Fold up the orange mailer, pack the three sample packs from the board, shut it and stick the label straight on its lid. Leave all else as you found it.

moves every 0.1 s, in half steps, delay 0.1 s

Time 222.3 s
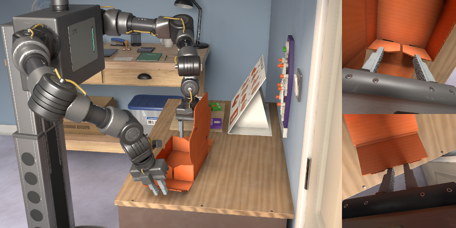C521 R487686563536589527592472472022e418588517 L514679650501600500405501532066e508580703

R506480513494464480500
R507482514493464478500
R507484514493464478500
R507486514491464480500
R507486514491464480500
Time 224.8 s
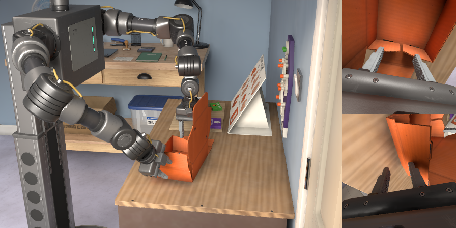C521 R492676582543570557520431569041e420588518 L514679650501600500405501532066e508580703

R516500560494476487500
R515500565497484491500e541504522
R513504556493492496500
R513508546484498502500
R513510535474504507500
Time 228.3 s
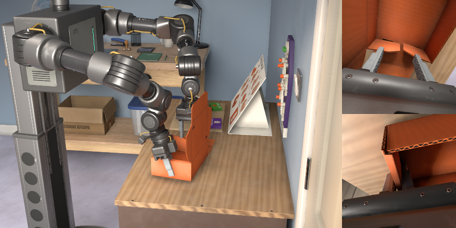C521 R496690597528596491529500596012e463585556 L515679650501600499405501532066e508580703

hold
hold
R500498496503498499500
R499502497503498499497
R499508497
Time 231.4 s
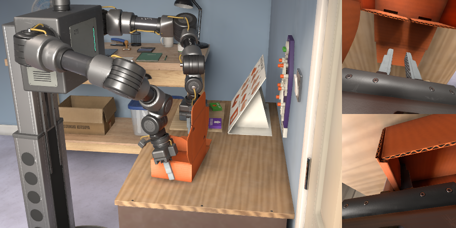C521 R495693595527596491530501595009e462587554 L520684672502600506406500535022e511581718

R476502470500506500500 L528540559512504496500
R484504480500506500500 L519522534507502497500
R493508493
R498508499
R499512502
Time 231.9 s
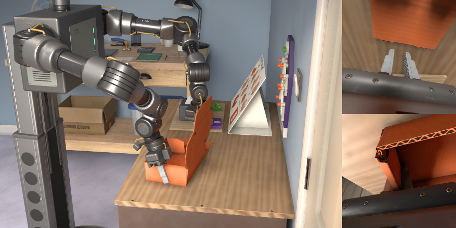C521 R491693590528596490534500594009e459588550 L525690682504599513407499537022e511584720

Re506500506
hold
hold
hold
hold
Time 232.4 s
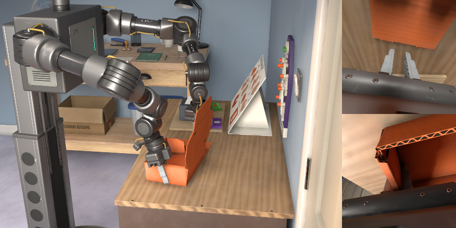C521 R491693590528596490534500594009e460587551 L525690682504599513407499537022e511584720

hold
L500500500
hold
L500500500
L500500500
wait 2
L494512498
L487524499
L487524494
L494514491
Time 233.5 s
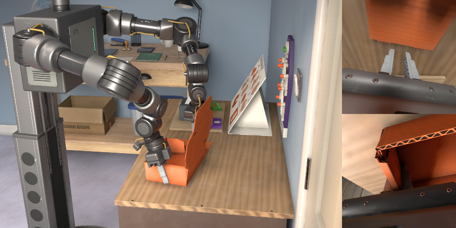C521 R491693590528596490534500594009e460587551 L523693682504599513407499537022e511587720

L496508488
L496504488
L498502489501500498500
L499500490499500497500
L499500490495502490500
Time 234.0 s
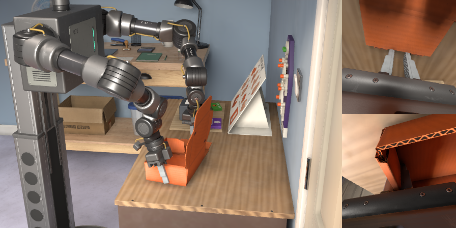C521 R491693590528596490534500594009e460587551 L522694680505599514407500537022e510588717

L500498493491504480500
L500496493486504474500e504490527
L498494492481502474500
L498492492472498484500
L497490491465494499500
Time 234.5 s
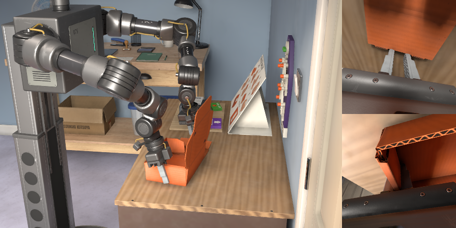C521 R491693590527596490534500594009e460587551 L522693680523597504409520537022e511586726

L496486488460494510500
L497484486460496514500
L495482485459500516500
L495480482458502513500
L496478481462512507500
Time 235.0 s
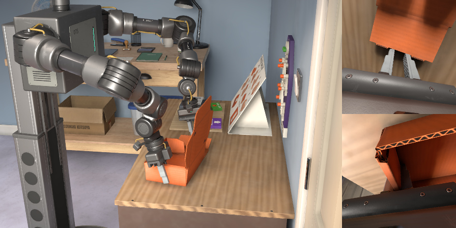C521 R491693590527596489534501594009e460587551 L522690679516595474406523526022e508588750

L496478481469524497500
L496476483479534489500e488496540
L495476485488536482500
L494478487491536480500
L494480487493536478500
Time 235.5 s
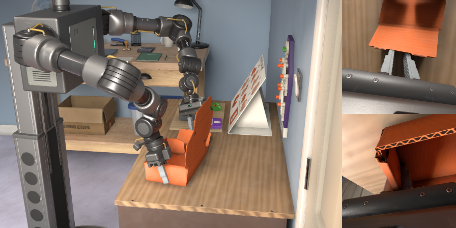C521 R491693590527596490534501594009e460587551 L521684676513587453416535541022e506588760

L494482487493536478500
L493484486495536478500
L493486486495536478500
L494486484494534480500
L497492491496524488500
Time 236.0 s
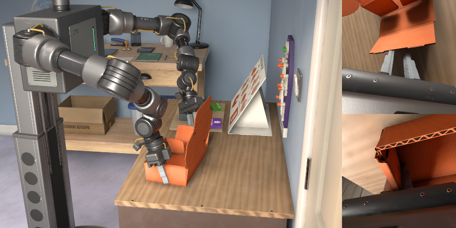C521 R491693590528596490534500594009e460587551 L519679673514582445440552561022e504587764

hold
hold
L501502498500500500500
hold
L499500494499508494520e502494497
L497498486496520488500
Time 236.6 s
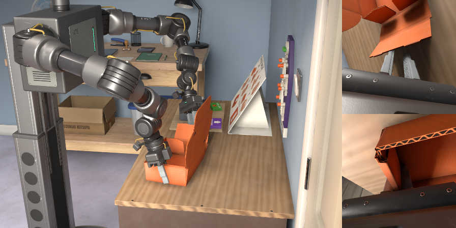C521 R491693590528596490534500594009e460587551 L519679672513581442448555565022e504587764

L494496480493530481500
L495496478495534478500
L494496480495536478500
L492496476495536478500
L491498477493534478500
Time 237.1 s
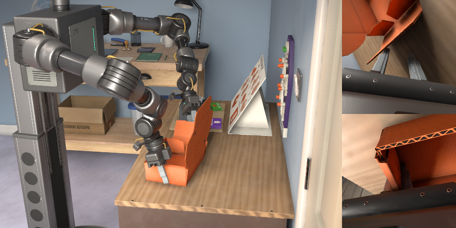C521 R491693590528596490534500594009e460587551 L517677667510576435479565573042e505587763

L490496475493534478500
L490498475495536478500
L491496470495536478500
L490498467494534480500e504512483
L487498465494534480500e503516485
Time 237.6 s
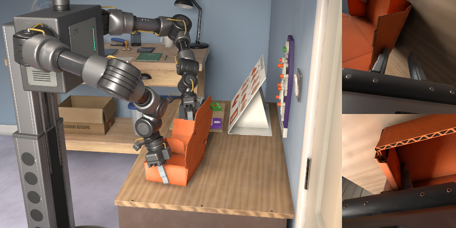C521 R491693590528596490534500594009e460587551 L515676660503571430514569570042e506589759

L485498461494532480500e505512477
L479498451496530481500e511506462
L473500442495524485500e512508453
L470500440497516491500e511508450
L474502448504508493500
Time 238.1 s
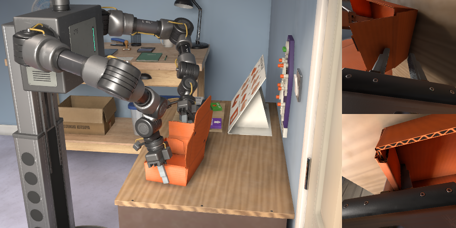C521 R491693590528596490534500594009e460587551 L509676648497568427540568561041e508591750

L481504456514502490500
L484506466524496489500
L491512477531492489500
L497516486536490488500
L503518492538488486500
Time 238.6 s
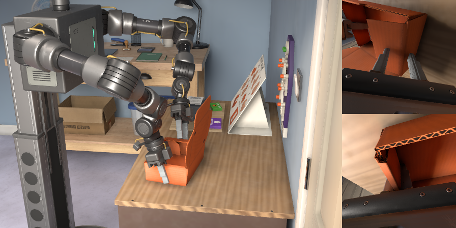C521 R491693590528596490533500594009e460587551 L506677642505581442543551574042e511586734

L503520495538486486500
L504522498538486486500
L506528499538486486500e487476384
L507536497539488487500
L507546497539488487500
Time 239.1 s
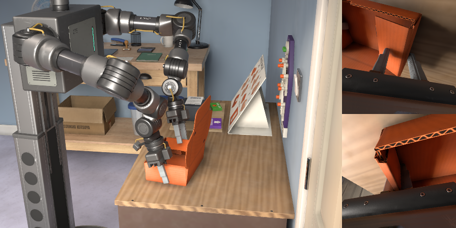C521 R491693590528596490534500594009e460587551 L506680641519593469539522589042e510578709

L509552501539488487500
L510554507532488487500
L511544512519492493500
L506536516e493536493
L507520512
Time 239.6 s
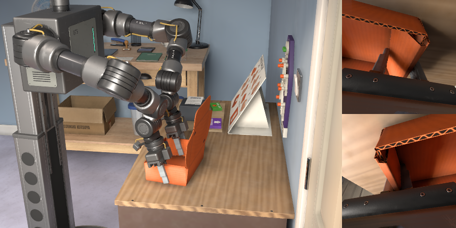C521 R491693590528596490534500594009e460587551 L507691642527596490534500594042e505584693

L504506505501500498500
hold
hold
L504500505500500500494
L505500510
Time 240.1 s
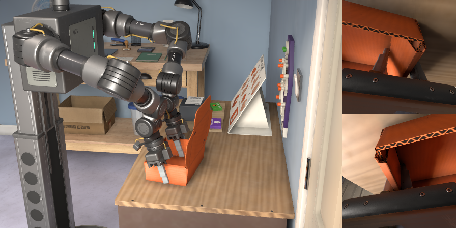C521 R491693590528596490534500594009e460587551 L507692643528596490534500594042e505585694

hold
L502496504500500500494
L502496501500500500494
L502496501500500500494
L502496501500500500494
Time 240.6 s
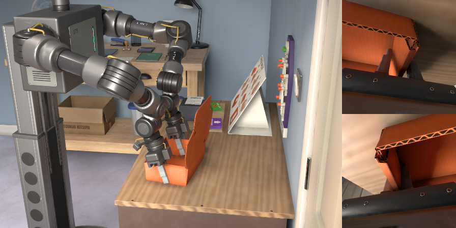C521 R491693590528596490534500594009e460587551 L508691644528596490534500594028e505585695

L502494501500500500494
L502494501502500501494
L502496501
L503496502500500500494
hold
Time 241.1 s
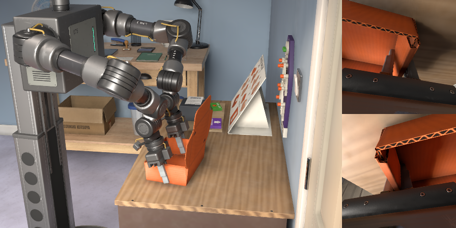C521 R491693591528596491534499594009e459587551 L508690644527596490534500594015e505584695

L502498501500500500494
hold
L499500497502500501497
hold
L499500497500500500497
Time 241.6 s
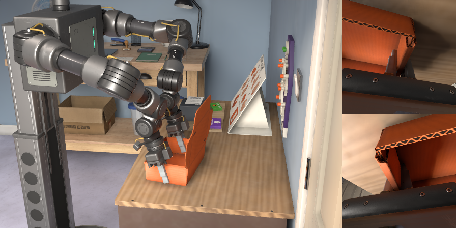C521 R491693591528596491534499594009e459587551 L508690645528596491534499594009e505584695

hold
L500498496500500500497
hold
hold
L500506496497500501500
L499512497
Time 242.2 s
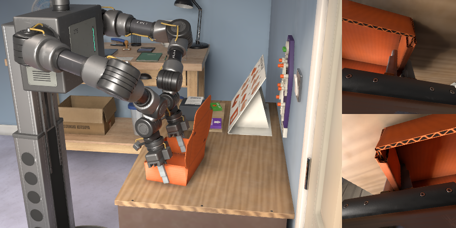C521 R491693591528596491534499594009e459587551 L508690645528596491534499594009e505584695

L499514497
L499514497
L499518497
L499522497
L499528497
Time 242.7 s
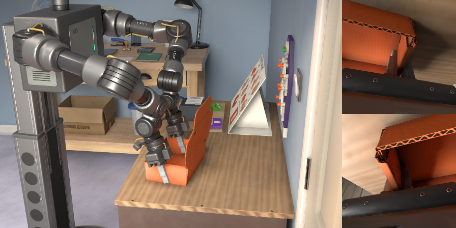C521 R491693591528596490534500594009e460587551 L508690645527596490534500594009e505584696

L499532497
L499536497502500501504
L499536497
hold
hold
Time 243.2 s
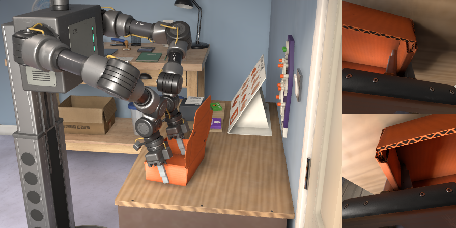C521 R491693591527596490534500594009e460587551 L508693645528596491534499594009e505587695

hold
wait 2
L499516497499500502510
L499514497499500502507
L499508497
L501502491498500499500
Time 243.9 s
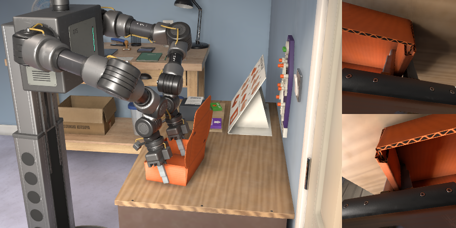C521 R491693591527596490534500594009e460587551 L508693645528596490534500594016e505587695

L515494488496500488500
L531486485492500476500e500504500
L542480487489500469500e500514507
L541482488489500469500
L527490491493500478500
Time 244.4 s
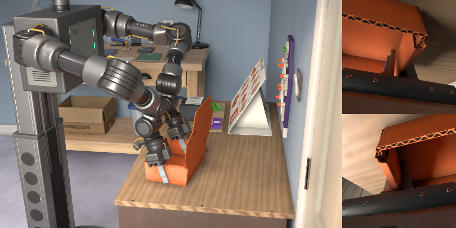C521 R491693591528596490534500594009e460587551 L514690642542589485534500594016e505588696

L510496495
hold
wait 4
L503502499
hold
hold
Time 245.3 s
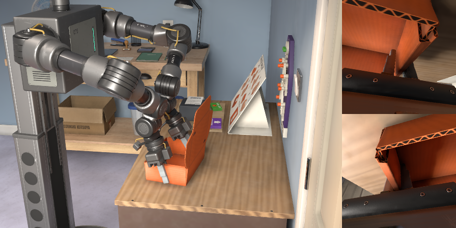C521 R491693591528596490534500594009e460587551 L516689641548586483534500594016e505588695

hold
L503502499500500500494
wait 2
L500504500500500500497
L500508500
L500512500
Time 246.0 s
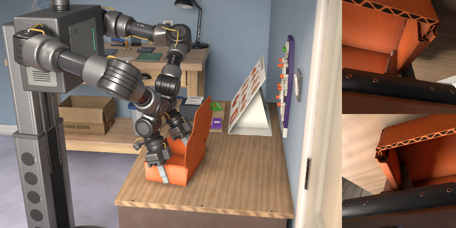C521 R491693591528596490534500594009e460587551 L517689641548586483534500594009e505589696

L500516500
L500520500500500500497
L500524500500500500504
L500530500
L500534500
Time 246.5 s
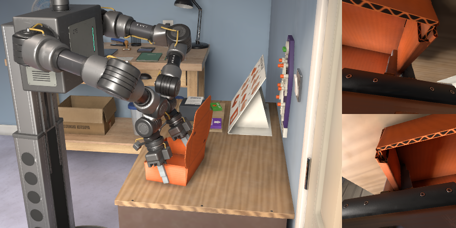C521 R491693591528596490534500594009e460587551 L517689641549585483534500594009e505589696

L500534500e497532508
hold
hold
hold
R500512500500498500509 L501528498498500499509
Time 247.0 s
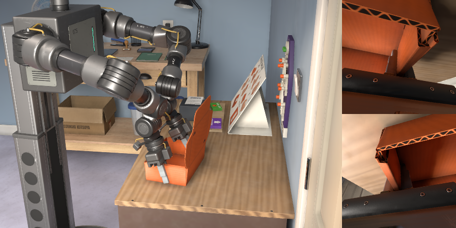C521 R491693591528596490534500594009e460587551 L516690642548586483534500594009e505591697

hold
L503530499
R500512500502500501500 L504524498497500493500
L504524498
hold
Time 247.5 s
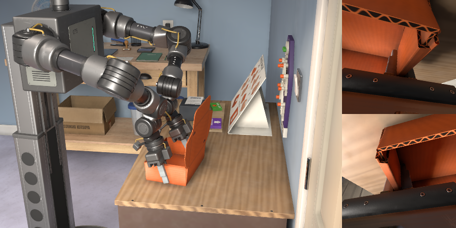C521 R491693591528596490534500594009e460587551 L516691642545588484534500594010e505591697

L504526498
hold
L506526499
hold
hold
hold
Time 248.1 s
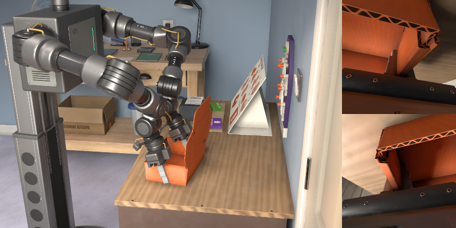C521 R491693591528596490534500594009e460587551 L516692642545588484534500594009e505591697

R500508500
R501504498500500500500
R513498494496500488500
R527490491492498476500e493512493
R539486487488500466500e487526487
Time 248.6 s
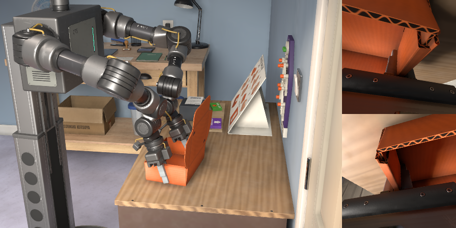C521 R492693590532594488534500594009e459588551 L516692642545588484533500594010e505591697

R541484484489500469500e488522490
R531494489494500477500
R518506490496500488509
R510514495
R510518495
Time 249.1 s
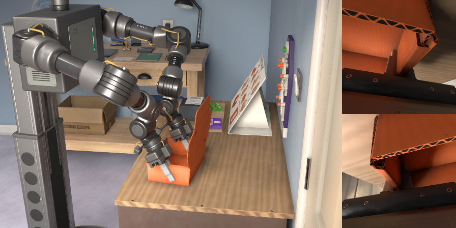C521 R497690589548586484533499594010e457591549 L516692642545588485531500595010e505592697

R510522495
R509526494 L503522495
R509528494 L503516495
R509530494 L503508495
R510528495 L503500495
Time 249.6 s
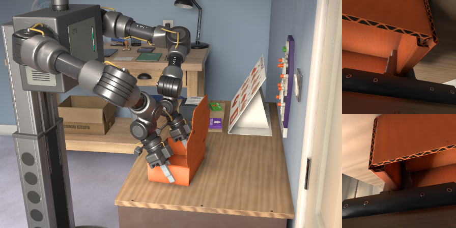C521 R497692589546588484533500594010e457592549 L516692642545588485531500595010e505591697

L503494495
hold
L502498494
L502500494498502496509
hold
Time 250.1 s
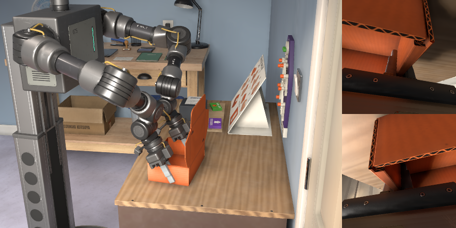C521 R496692589545588485533500595010e457592549 L516690642548586484532500595010e505591697

hold
L502502494498502499500
hold
hold
R512520493495502490540 L500500496498502499540
R512512493495502490540 L500496496498502499540
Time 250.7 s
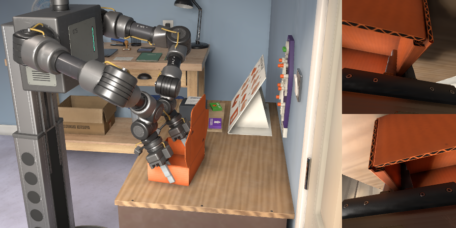C521 R496692589545588485533500595014e457592549 L516690642548586483533500594010e505591697

R512504493495502490540 L502492497500502500540
R510492495498502492532 L501484498502502501540
R499468502501500503500 L491466503503500509540
R487440508505498515500 L476446511506496520539
R475414513510498525500e505418489 L464426522508494529500
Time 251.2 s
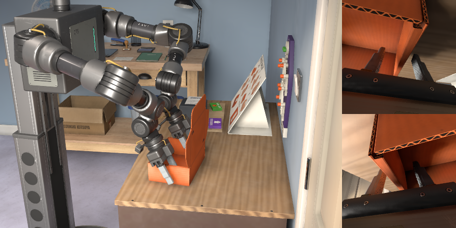C521 R497686589542590485533500594060e458587549 L515683642543589485533500595075e506585698

R470406509514504530500e497412486 L464420537508490529500
R478414490520526527500e484424473 L486432565496478514500
R487432468525552524500 L516456594484464499500
R496444452529568519500 L537476612478450498500
R499450450528576516500 L550488618478438505500e517490625
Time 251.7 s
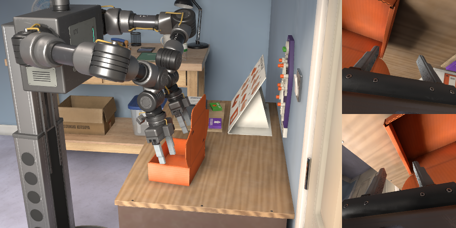C521 R492666584520598495559492580060e453571541 L514669660537592487510510599085e511575716

R500452448528578516500 L556496615480428516500
R500452448528578516500e455478459 L559500612483422527500
R502452446528576516500e454480461 L561502609484420532500
R502452446526576515500e455486463 L562504610485418531500
R500454448526576515500e454490465 L562504610489416528500
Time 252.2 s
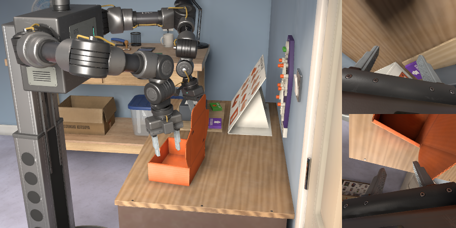C521 R492654571508599510597490523060e441566530 L528669688524597493444519580085e510574747

R504452450527576513500 L562502610494416527500
R503458454526568512500 L560500606497416527500
R502466463520554510500 L557500599498420525500
R502480478512532508500 L548500584500434522500
L537502564502450516500
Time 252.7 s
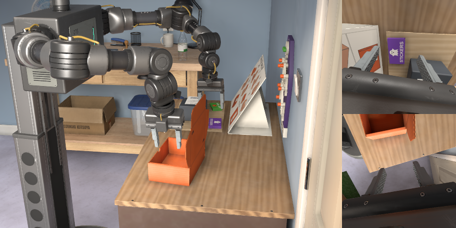C521 R493644561507597524596500471060e432565523 L542669713503600499403503524085e507575759

L521502537502472508500
L509500515501488503500
hold
hold
R498500499 L498500499
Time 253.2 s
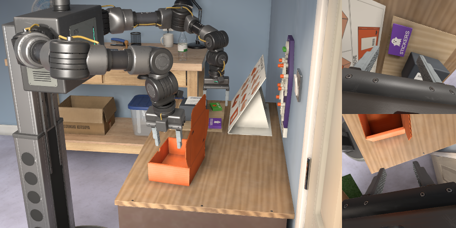C521 R493644561507597525595501470060e432565524 L545669718499600500401499511085e507576759

hold
hold
R497498501
R494498501 L497500501
hold
